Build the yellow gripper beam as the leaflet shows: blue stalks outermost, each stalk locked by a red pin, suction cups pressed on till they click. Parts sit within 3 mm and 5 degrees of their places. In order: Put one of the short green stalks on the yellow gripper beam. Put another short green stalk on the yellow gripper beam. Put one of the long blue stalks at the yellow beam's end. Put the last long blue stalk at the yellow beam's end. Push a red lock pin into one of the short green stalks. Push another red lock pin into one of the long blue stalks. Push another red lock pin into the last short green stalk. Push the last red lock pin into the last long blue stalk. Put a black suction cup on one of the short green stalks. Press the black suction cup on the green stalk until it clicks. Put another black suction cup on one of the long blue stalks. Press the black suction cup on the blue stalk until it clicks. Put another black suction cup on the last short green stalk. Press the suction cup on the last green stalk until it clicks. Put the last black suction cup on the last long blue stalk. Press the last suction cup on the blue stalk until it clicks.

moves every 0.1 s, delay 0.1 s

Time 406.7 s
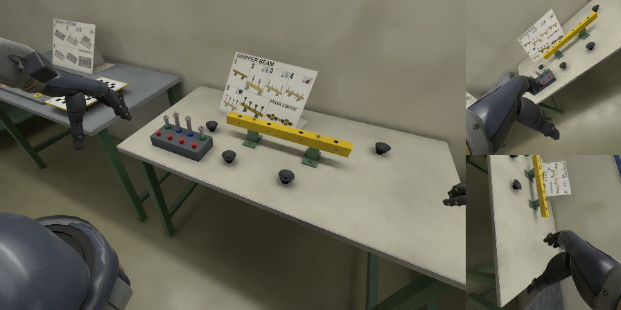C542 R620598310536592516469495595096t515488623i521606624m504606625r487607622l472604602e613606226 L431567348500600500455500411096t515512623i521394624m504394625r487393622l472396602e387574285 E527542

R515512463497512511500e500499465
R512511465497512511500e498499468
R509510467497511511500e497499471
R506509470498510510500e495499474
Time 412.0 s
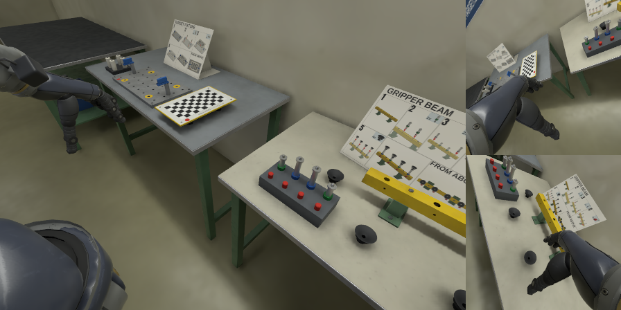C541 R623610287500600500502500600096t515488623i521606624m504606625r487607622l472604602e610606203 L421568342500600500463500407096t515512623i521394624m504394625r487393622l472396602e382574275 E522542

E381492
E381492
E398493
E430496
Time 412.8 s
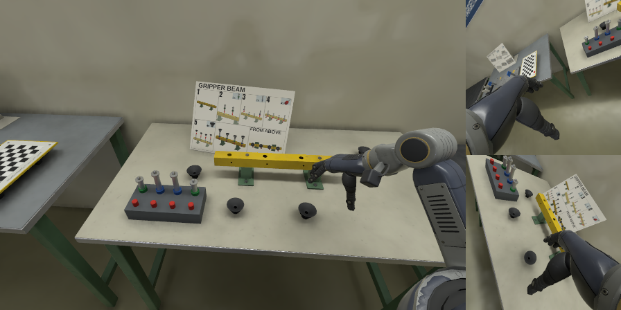C539 R562610352500600500439500579096t515488623i521606624m504606625r487607622l472604602e604607278 L370569268500600500530500405096t515512623i521394624m504394625r487393622l472396602e381575192 E483539

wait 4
Ri501500500r500489501l500498501
Ri502500500m501500500r500458494l502476507
Ri502500500m502500500r502437467l506446496
Rm502500500r503451448l507440468
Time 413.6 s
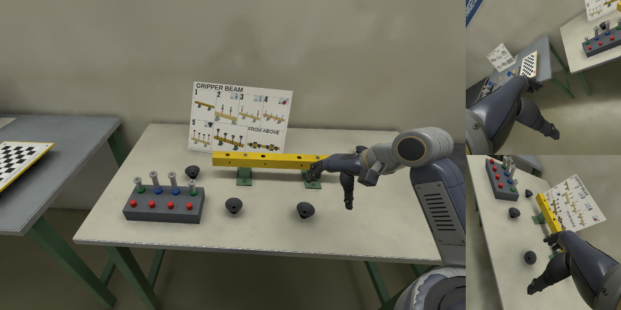C539 R561610352500600500439500579096t515488623i523605624m505606625r487574619l473587608e604607278 L369569267500600500530500405096t515512623i521394624m504394625r487393622l472396602e381575191 E483539

Rl504464455
Rl501491466
Rl500501488
Rt500501500i500498501m500499500r500501495l501501494
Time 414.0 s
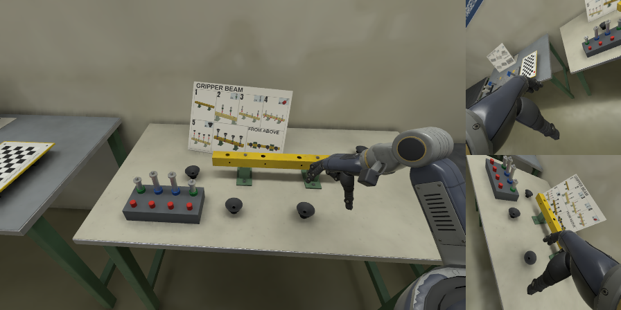C539 R561610352500600500439500579096t515488623i523606624m506606625r490539571l478538564e604607278 L369569267500600500530500405096t515512623i521394624m504394625r487393622l472396602e381575191 E483539

R492499501t500509501i500488501m500491500
R480499504500501500500t500511501i500486501m500488500
R467500508500502500500t500514501i501489500m500488500
R457500510500502500500t500512500i501490500m500488500
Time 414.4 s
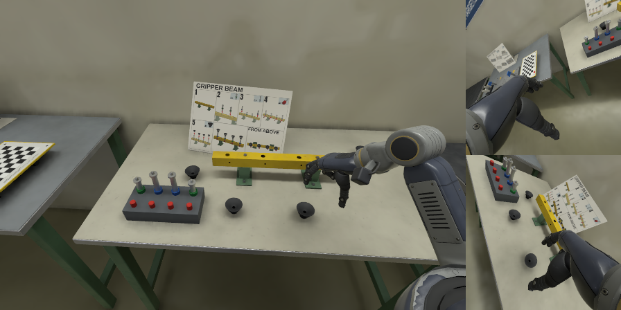C539 R555610353500600500440500580081t515498624i523592626m506596625r490540566l479539560e602606283 L369569267500600500530500405096t515512623i521394624m504394625r487393622l472396602e381575192 E483539

R452500511500503500500t500512500i500489500m500488500
R451499511501503500500t500503500i500501500m500499500e487492533
R451500511501503500500t500508500i500499500m500498500r500500499l500500499e485490534
R452500511500503500500t500504500i500496500m500495500r500501500l499500500e480490535
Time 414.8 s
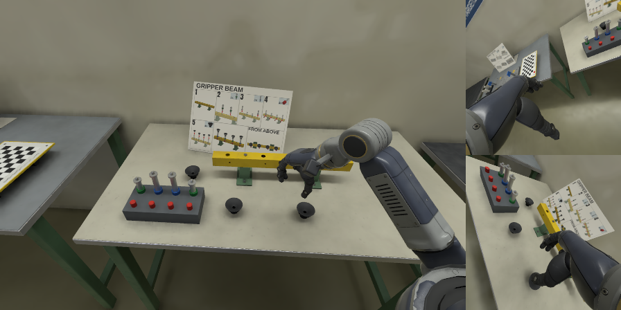C539 R534610358501600500443500582062t515509624i524586626m506587625r490540566l479539559e596603298 L370569267500600500530500405096t515512623i521394624m504394625r487393622l472396602e381575191 E483539

R451500512500502501500i500497500m500495500l500500501e476491534
R451500512501502501500m500499500l500500501e473492532
R452500511501503500500t500508499i500497499m500497499r500500499l501500499e469490532
R452499511501503500500t500499500i500500499m500499500r500499500l500500499e468488530
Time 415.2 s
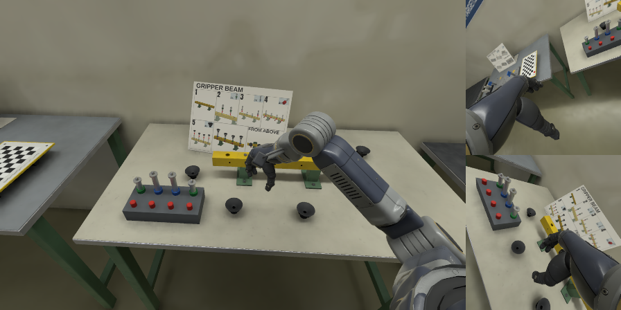C539 R512611364500600500446501584054t515513624i524582626m506582625r490541566l479539560e584598313 L370569267500600500530500405096t515512623i521394624m504394625r487393622l472396602e381575191 E483539

R451499511501503501500t500505500i500497500m500495500r500500499e466488527
R451500511500503501500t500497500i500500501m500500501r500500501l500500501
R452500511500502500500i500499500
R452500511501502500500m500501500
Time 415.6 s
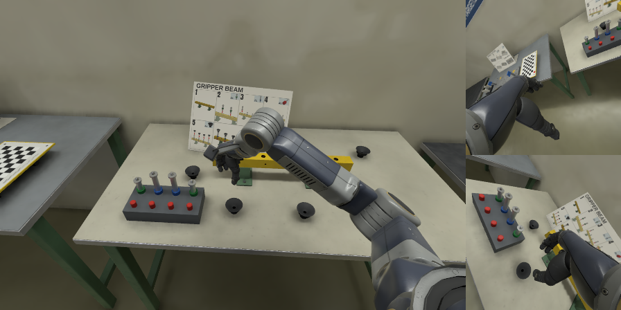C539 R490611369500600499450501587049t515516624i524580626m506579626r490540566l479539560e568593324 L370569267500600500530500405096t515512623i521394624m504394625r487393622l472396602e381575191 E483539

R454501512501503501500t500498500
R456502511501503501500e462488512
R465507508
R479513505501501500500
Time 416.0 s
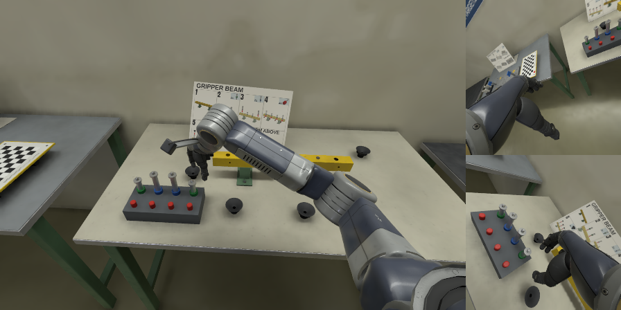C539 R469612374500600500453500588051t515513624i524580625m506580625r490540566l479539560e551588329 L370569267500600500530500405096t515512623i521394624m504394625r487393622l472396602e381575191 E483539

R491513502
hold
hold
hold
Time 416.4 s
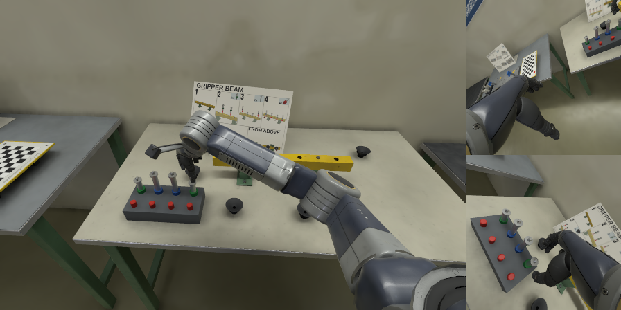C539 R465616375501600500454500589051t515513624i524580625m506580625r490540567l479539560e549590328 L370569267500600500530500405096t515512623i521394624m504394625r487393622l472396602e381575191 E483539

R501501500t500501500i500499500m500499500
R502509504t500505500i500495500m500495500
R503518507
R503521506t500505500i500495500m500495500
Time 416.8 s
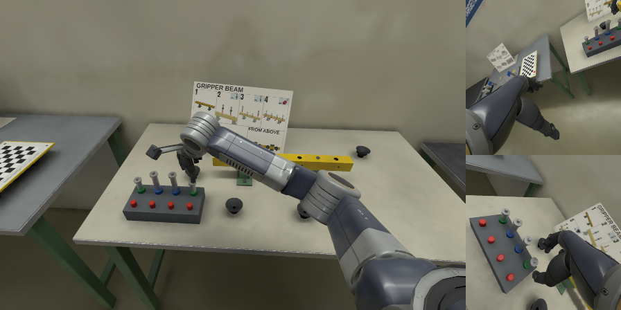C539 R465619376500600500454500589046t515516624i524577625m506577625r490540567l479539560e549591328 L370569267500600500530500405096t515512623i521394624m504394625r487393622l472396602e381575191 E483539

R502521504500500501500t500504500i500495500m500495500
R502519501t500504500i500496500m500495500
R501516499t500503500i500496500m500495500e502505498
R501510499t500504500i500496500m500495500
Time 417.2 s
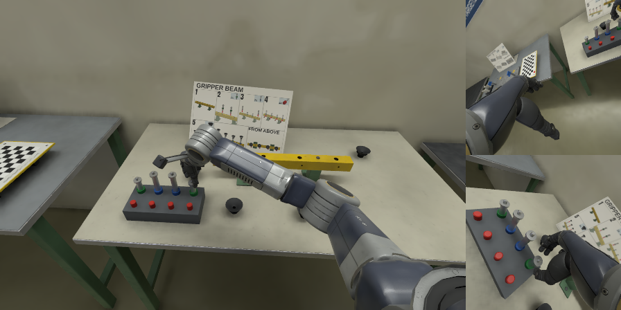C539 R466628378500600500454500589035t515521624i524571625m506570625r490540567l479539560e550595326 L370569267500600500530500405096t515512623i521394624m504394625r487393622l472396602e381575191 E483539

Rt500504500i500496500m500495500
Rt500504500i500496500m500495500
Rt500504500i500496500m500495500
Rt500504500i500496500m500495500
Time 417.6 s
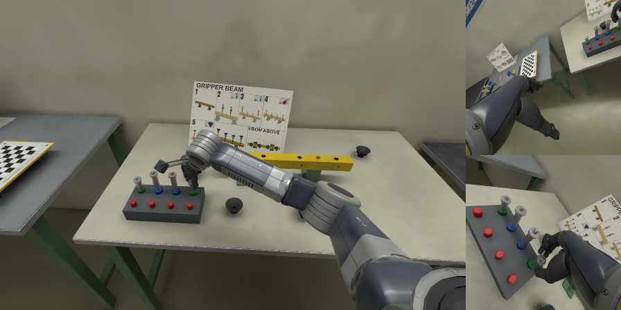C539 R466630378500600500454500589024t515525624i524566625m506564626r490540567l479539560e550595326 L370569267500600500530500405096t515512623i521394624m504394625r487393622l472396602e381575191 E483539

Rt500504500i500496500m500494500
Rt500499500i500495500m500500499
Rt500504499i500499499m500498498r500500499
Rt501512497i499497498m500495497r500500497l500500498
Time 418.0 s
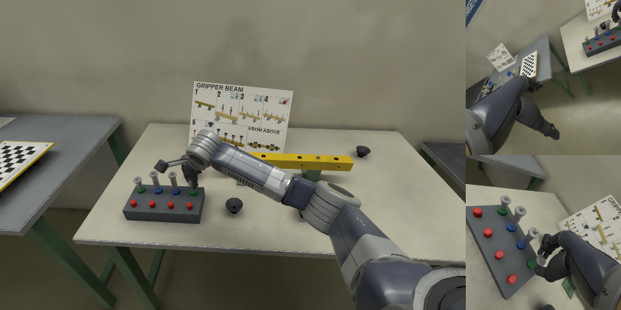C539 R466630378500600500454500589021t515526625i524562626m506562626r490540566l479539560e550595326 L370569267500600500530500405096t515512623i521394624m504394625r487393622l472396602e381575191 E483539

Rt501515496m500494498l501500497
Rt501512497i499495499m500494498r500500497
Rt500511497r500500497l501501497
Rr500500497
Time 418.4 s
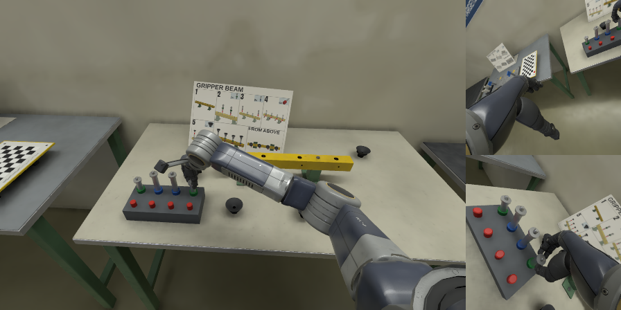C539 R466630378500600500454500589019t516529624i524563625m506561625r490540563l479539557e550595326 L370569267500600500530500405096t515512623i521394624m504394625r487393622l472396602e381575191 E483539

R502499499r500500497l500500498
Rr500500497l500500498
hold
Rr499501497l500501498
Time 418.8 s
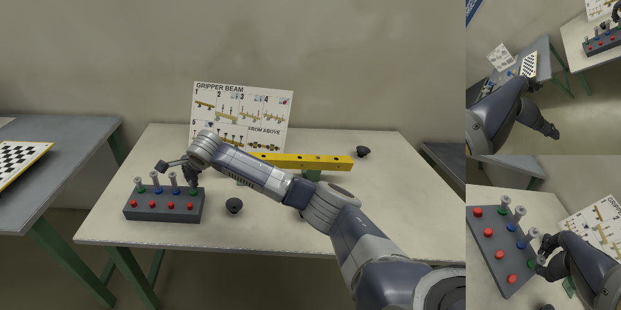C539 R466630378500600500454500589019t515529624i524563625m506561625r491540559l479540553e551595326 L370569267500600500530500405096t515512623i521394624m504394625r487393622l472396602e381575191 E483539

hold
R501493500
R501483500r500501499l500501499
R501476499
R502474498
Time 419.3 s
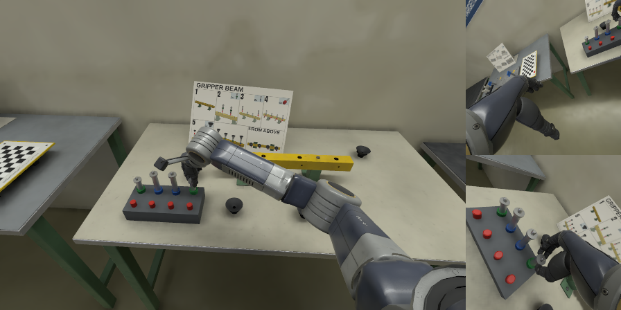C539 R466626378500600500454500589019t515529624i524563625m506561625r490541557l478541552e550594326 L370569267500600500530500405096t515512623i521394624m504394625r487393622l472396602e381575191 E483539

R509474502t501513497i499493498m500493498r500501499l500500499
R522477506t501514496m500492497
R535481510t501516495i498492497m500491496r500501499e522493500
R544485512e527495498
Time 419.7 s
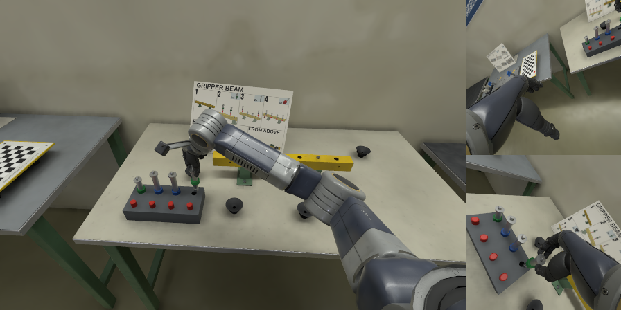C539 R472615380500600500454500589018t515529624i524563625m506561625r490542556l478542551e556589328 L370569267500600500530500405096t515512623i521394624m504394625r487393622l472396602e382575191 E483539

R548487514m499492497e530498495
R548488514e528498494
R548488514e525497494
R548488513e525497493
